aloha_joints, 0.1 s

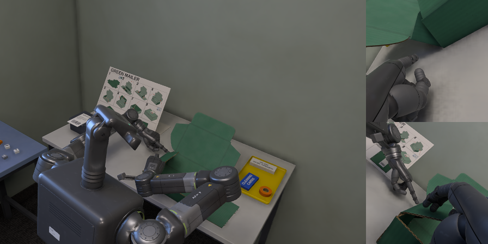R joints 106 11 -112 126 7 -81 109, 452 103 90, 53 28 -80, 71 37 60, 63, tips 15 7 125, 24 85 125, 6 86 125, -10 41 66, -22 39 59. L joints 73 32 -41 42 100 -81 -77, 648 262 -6, 7 -24 -97, -28 93 -25, 0, tips 31 -83 87, 26 -138 104, 5 -28 82, -8 -25 80, -17 -28 85. Torso joints 190. Base. Camera -412 -587 1016, 72 47 -52, 60 -80 10
[1.269, 0.560, -0.720, 0.725, 1.752, -1.412, -1.351, 0.00, 0.031, -0.083, 0.087, 0.026, -0.138, 0.104, 0.005, -0.028, 0.082, -0.008, -0.025, 0.080, -0.017, -0.028, 0.085, 1.843, 0.200, -1.952, 2.195, 0.131, -1.420, 1.907, 0.66, 0.015, 0.007, 0.125, 0.024, 0.085, 0.125, 0.006, 0.086, 0.125, -0.010, 0.041, 0.066, -0.022, 0.039, 0.059, 0.190, 0.000, 0.000, 0.000]

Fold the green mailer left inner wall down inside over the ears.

[1.284, 0.503, -0.729, 0.720, 1.732, -1.408, -1.349, 0.00, 0.032, -0.083, 0.087, 0.027, -0.142, 0.099, 0.005, -0.029, 0.078, -0.009, -0.025, 0.075, -0.013, -0.028, 0.081, 1.842, 0.198, -1.952, 2.193, 0.134, -1.419, 1.907, 0.63, 0.015, 0.007, 0.125, 0.024, 0.085, 0.125, 0.005, 0.081, 0.124, -0.010, 0.041, 0.067, -0.021, 0.039, 0.060, 0.190, 0.000, 0.000, 0.000]
